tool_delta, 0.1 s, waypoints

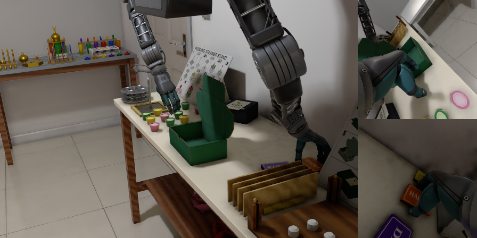R 409 610 1167, 2 100 -3, 95 -1 30, 64, tips 15 6 125, 21 85 126, 4 84 125, -12 86 122. L -68 500 1493, 17 97 17, -36 -10 93, 66, tips 15 -7 125, 21 -87 125, 4 -87 126, -13 -88 122. Base. Camera 1427, -2 35 94, 100 5 0

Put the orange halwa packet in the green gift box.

R500500500500500502494t500503500i500496500m500495500r500496500 L500501500500501500501t500500500i500501500m500501500r500500500 B500500499
